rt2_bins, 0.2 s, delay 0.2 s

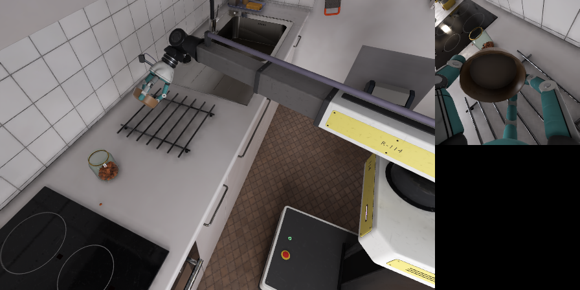R 949 -25 1048, 29 72 -63, 35 -69 -64, 78, tips 0 -82 142, 18 23 149, -18 23 149. Camera 403 500 1641, 27 -56 -78, -91 -42 -1

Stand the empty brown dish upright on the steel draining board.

0 120 92 115 104 127 130 142 128 128 128 128 128 128 128 128 128
